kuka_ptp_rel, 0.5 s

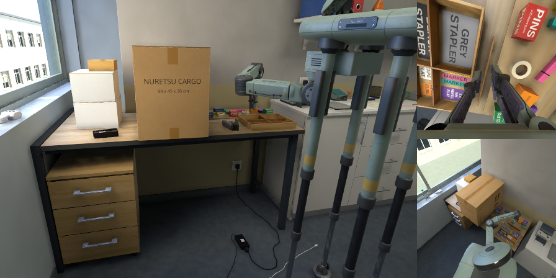R joints -28 89 79 85 -88 -101 38, 784 -139 837, 0 0 -100, 100 -8 0, 20. Torso joints 600. Base. Camera -506 1015 1194, 80 -50 -33, -52 -85 2

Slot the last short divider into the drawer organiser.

PTP_REL {A1 0.37, A2 -0.21, A3 -0.31, A4 -0.03, A5 0.28, A6 -0.38, A7 10.24}
